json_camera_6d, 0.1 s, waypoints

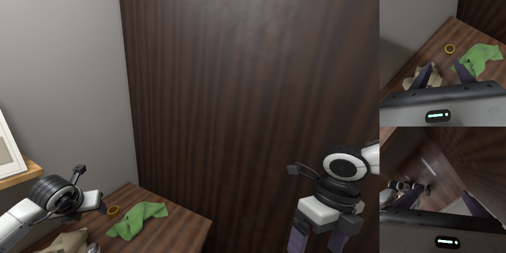R 313 322 343, 0 97 25, 97 -7 24, 128. L -363 322 509, -17 66 73, 96 -7 28, 72. Base. Head -14 14. Camera 1356, 0 -97 -25
{"right": {"position": [0.313, 0.322, 0.343], "rotation": [-0.248, -0.244, 0.938, 0.969, -0.066, 0.239], "gripper": 0.128}, "left": {"position": [-0.363, 0.322, 0.509], "rotation": [-0.236, -0.750, 0.618, 0.957, -0.067, 0.284], "gripper": 0.072}, "base": [0.000, 0.000, 0.000], "head": [-0.250, 0.251]}

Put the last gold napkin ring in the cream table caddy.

{"right": {"position": [0.313, 0.322, 0.343], "rotation": [-0.248, -0.243, 0.938, 0.969, -0.065, 0.239], "gripper": 0.128}, "left": {"position": [-0.354, 0.333, 0.570], "rotation": [-0.255, -0.753, 0.607, 0.951, -0.080, 0.300], "gripper": 0.072}, "base": [-0.001, 0.000, 0.000], "head": [-0.250, 0.262]}
